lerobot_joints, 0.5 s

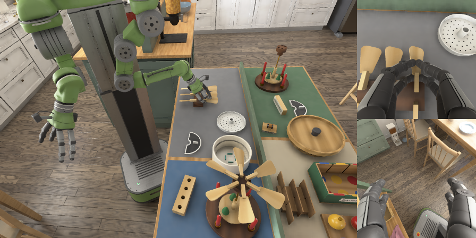R joints -8 -66 96 94 96 131 -86, 390 -300 275, 31 -53 -79, -86 -50 0, 126, tips 18 -74 147, 18 74 147, -18 74 147, -18 -74 147. L joints 82 -53 24 126 33 -76 91, 163 445 54, 26 50 -83, 89 -46 0, 0, tips 18 4 147, 18 -8 147, -18 -10 147, -18 13 147. Torso joints 801. Base. Camera 979 -9 839, -67 21 -71, 38 92 -8
{"right_j1.pos": -7.7, "right_j2.pos": -66.3, "right_j3.pos": 96.2, "right_j4.pos": 94.3, "right_j5.pos": 96.0, "right_j6.pos": 131.4, "right_j7.pos": -85.7, "right_grip.pos": 100, "right_thumb_x.pos": 18.4, "right_thumb_y.pos": -73.9, "right_thumb_z.pos": 146.7, "right_index_x.pos": 18.4, "right_index_y.pos": 73.7, "right_index_z.pos": 146.7, "right_middle_x.pos": -18.4, "right_middle_y.pos": 73.7, "right_middle_z.pos": 146.7, "right_ring_x.pos": -18.4, "right_ring_y.pos": -73.7, "right_ring_z.pos": 146.7, "left_j1.pos": 81.6, "left_j2.pos": -53.0, "left_j3.pos": 24.1, "left_j4.pos": 125.8, "left_j5.pos": 33.1, "left_j6.pos": -76.4, "left_j7.pos": 90.6, "left_grip.pos": 0, "left_thumb_x.pos": 18.4, "left_thumb_y.pos": 4.3, "left_thumb_z.pos": 146.6, "left_index_x.pos": 18.4, "left_index_y.pos": -8.1, "left_index_z.pos": 146.8, "left_middle_x.pos": -18.4, "left_middle_y.pos": -10.4, "left_middle_z.pos": 146.7, "left_ring_x.pos": -18.4, "left_ring_y.pos": 12.5, "left_ring_z.pos": 146.6, "t1.pos": 801.1, "forward.pos": 0.0, "left.pos": 0.0, "turn_left.pos": 0.0}

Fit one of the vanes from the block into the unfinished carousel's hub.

{"right_j1.pos": -7.9, "right_j2.pos": -66.3, "right_j3.pos": 96.3, "right_j4.pos": 94.2, "right_j5.pos": 95.9, "right_j6.pos": 131.6, "right_j7.pos": -85.7, "right_grip.pos": 100, "right_thumb_x.pos": 18.4, "right_thumb_y.pos": -73.8, "right_thumb_z.pos": 146.7, "right_index_x.pos": 18.4, "right_index_y.pos": 73.6, "right_index_z.pos": 146.7, "right_middle_x.pos": -18.4, "right_middle_y.pos": 73.6, "right_middle_z.pos": 146.7, "right_ring_x.pos": -18.4, "right_ring_y.pos": -73.6, "right_ring_z.pos": 146.7, "left_j1.pos": 81.4, "left_j2.pos": -53.6, "left_j3.pos": 36.1, "left_j4.pos": 129.6, "left_j5.pos": 38.5, "left_j6.pos": -95.0, "left_j7.pos": 101.9, "left_grip.pos": 0, "left_thumb_x.pos": 18.4, "left_thumb_y.pos": 0.5, "left_thumb_z.pos": 145.0, "left_index_x.pos": 18.4, "left_index_y.pos": -3.2, "left_index_z.pos": 145.0, "left_middle_x.pos": -18.4, "left_middle_y.pos": -5.2, "left_middle_z.pos": 145.0, "left_ring_x.pos": -18.4, "left_ring_y.pos": 7.2, "left_ring_z.pos": 144.8, "t1.pos": 801.1, "forward.pos": 0.0, "left.pos": 0.0, "turn_left.pos": 0.0}
